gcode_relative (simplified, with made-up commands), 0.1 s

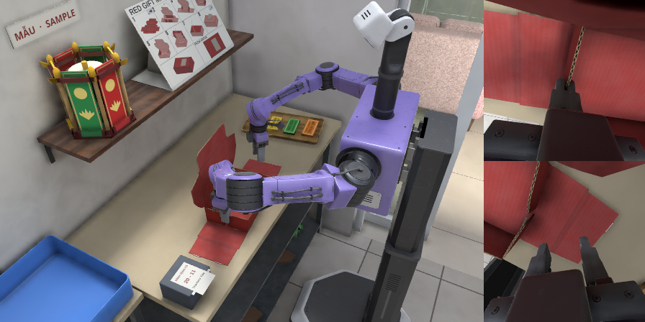R 488 -109 900, -1 5 -100, 67 -74 -4, 44. L 478 210 850, 1 0 -100, 3 -100 0, 2. Base. Camera -45 1104 1947, 35 -69 -63, -91 -42 -3

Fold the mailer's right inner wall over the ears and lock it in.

T1 G91 G1 X0.9 Y-11.1 Z-8.0 A0.2 B0.3 C-7.1 S43.5
T2 G91 G1 X0.0 Y0.0 Z0.0 A0.0 B0.0 C0.0 S0.0
